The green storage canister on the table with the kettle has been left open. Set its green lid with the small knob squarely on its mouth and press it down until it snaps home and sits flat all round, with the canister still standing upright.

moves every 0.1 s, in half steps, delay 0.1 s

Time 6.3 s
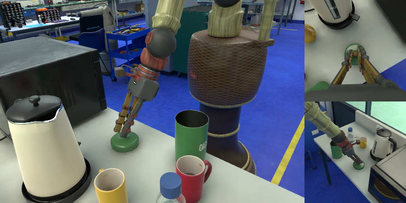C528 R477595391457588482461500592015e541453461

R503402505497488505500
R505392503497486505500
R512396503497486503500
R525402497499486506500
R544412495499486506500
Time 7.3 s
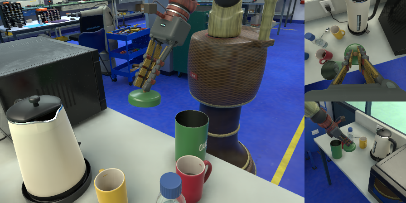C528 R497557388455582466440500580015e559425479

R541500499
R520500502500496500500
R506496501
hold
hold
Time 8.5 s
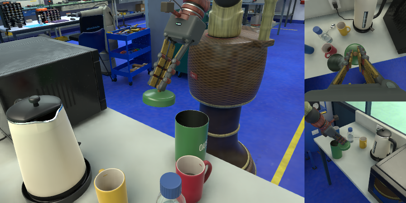C528 R505557387456582464437500577015e564424480

hold
R516498493
R534498485
R550498476502500502500
R558498470
R560498468502500502500
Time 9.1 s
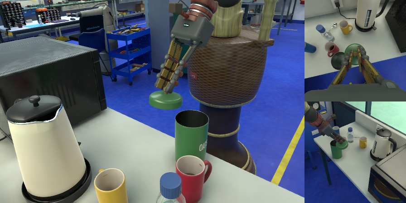C528 R511557384455582465437499577015e567424478

R558500470
R551504474502500500500
R542506478
R527510488
R515512495
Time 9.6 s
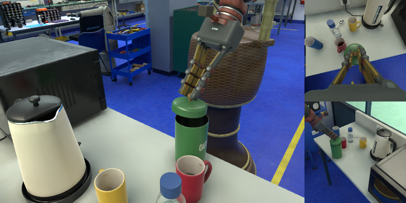C528 R525558375454582466437496578015e573427472

R506510501
R502508502
R500508502
R500508502
R498506502
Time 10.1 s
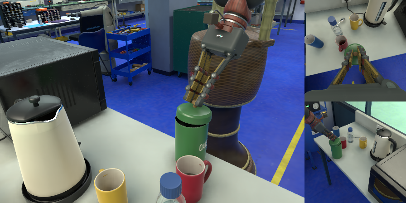C528 R527562374454582466437497578015e574429470

R496506501502500500500
R496508499503500497500
R496508499506500493500
R494506499506500491500
R496508499506500489500
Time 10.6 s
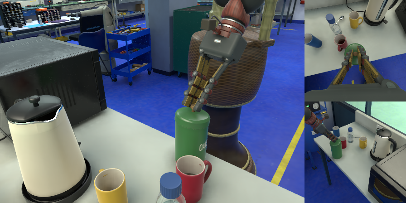C528 R526565373456584468437496578015e572431468

R498510500506500491500
R498514502504500493500
R500518502
R501522504
hold
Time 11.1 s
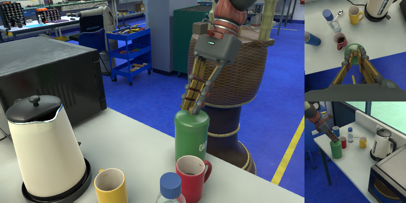C528 R525566372462588473437497577015e570432466

hold
R501516504
R501508504
R501506504
R501504504500500500515
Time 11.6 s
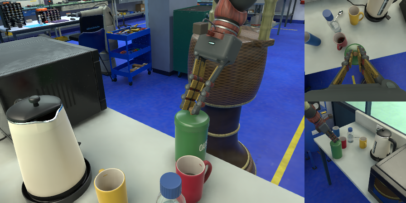C528 R525566372462588473437497577015e570433466

hold
hold
hold
hold
hold
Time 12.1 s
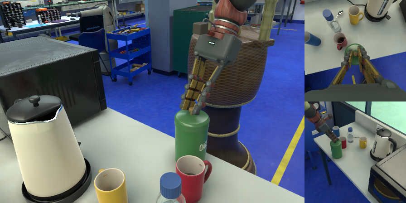C528 R525566372462588473437497578021e570432466

R501504506
hold
R501502504500500500515
R503488505
R505468507498500500540
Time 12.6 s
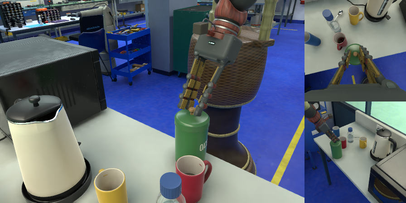C528 R525566372462588473437496578029e570432466

R513438513498500500540
R524420522500500500540
R535424528500500500540
R539438529500500500540
R530456523500500500540
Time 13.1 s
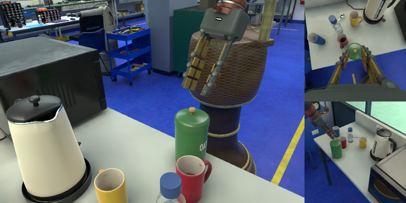C528 R529552376462588472437497578045e574424475

R519472515
R510486508
hold
hold
hold
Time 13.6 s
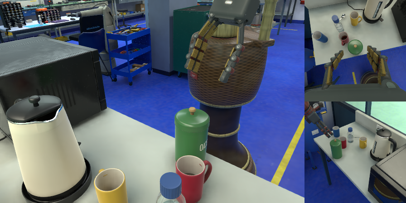C528 R534546379462588472437497578085e576420480

hold
hold
hold
hold
hold
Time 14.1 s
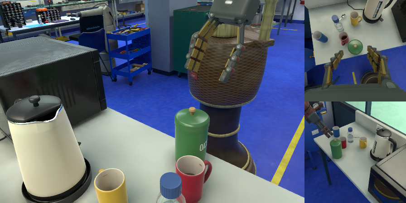C528 R534546379462588473437497578085e577420480

hold
hold
hold
hold
hold
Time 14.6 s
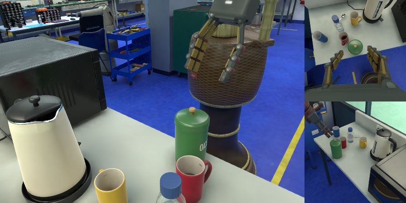C528 R534546379462588473437497578085e577420480

done
